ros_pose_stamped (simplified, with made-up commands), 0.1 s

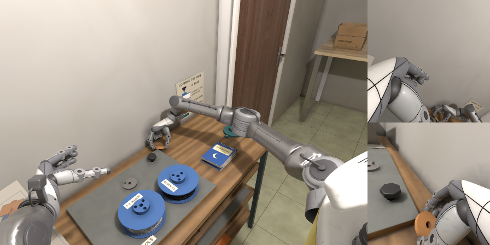R 765 -446 884, -11 38 -92, 88 47 9, 44, tips 13 19 134, 26 78 136, 7 80 135, -11 45 61. L 645 35 1234, -13 -96 -26, -99 13 0, 104, tips 9 10 133, 25 -112 135, 7 -113 135, -11 -113 131. Base. Camera 244 308 1599, 38 -75 -54, -90 -42 -4
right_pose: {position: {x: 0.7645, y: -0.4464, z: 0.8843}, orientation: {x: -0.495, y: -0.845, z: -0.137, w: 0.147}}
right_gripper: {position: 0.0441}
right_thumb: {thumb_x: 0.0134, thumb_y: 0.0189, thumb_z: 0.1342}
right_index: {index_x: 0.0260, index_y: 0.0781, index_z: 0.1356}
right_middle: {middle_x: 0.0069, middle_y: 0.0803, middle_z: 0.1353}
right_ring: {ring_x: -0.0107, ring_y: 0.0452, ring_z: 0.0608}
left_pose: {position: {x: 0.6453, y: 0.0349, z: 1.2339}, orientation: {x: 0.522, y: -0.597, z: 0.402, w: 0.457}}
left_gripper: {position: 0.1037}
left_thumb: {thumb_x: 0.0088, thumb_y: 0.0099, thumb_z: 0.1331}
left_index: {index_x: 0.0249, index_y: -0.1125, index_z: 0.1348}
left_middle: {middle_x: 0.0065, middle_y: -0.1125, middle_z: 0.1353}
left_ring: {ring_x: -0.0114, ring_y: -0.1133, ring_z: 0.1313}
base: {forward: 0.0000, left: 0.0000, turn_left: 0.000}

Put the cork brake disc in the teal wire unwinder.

right_pose: {position: {x: 0.7618, y: -0.4490, z: 0.8998}, orientation: {x: -0.497, y: -0.845, z: -0.138, w: 0.142}}
right_gripper: {position: 0.0296}
right_thumb: {thumb_x: 0.0141, thumb_y: 0.0314, thumb_z: 0.1323}
right_index: {index_x: 0.0250, index_y: 0.0715, index_z: 0.1344}
right_middle: {middle_x: 0.0068, middle_y: 0.0738, middle_z: 0.1339}
right_ring: {ring_x: -0.0107, ring_y: 0.0465, ring_z: 0.0603}
left_pose: {position: {x: 0.6453, y: 0.0350, z: 1.2339}, orientation: {x: 0.522, y: -0.597, z: 0.402, w: 0.458}}
base: {forward: -0.0001, left: 0.0000, turn_left: 0.000}
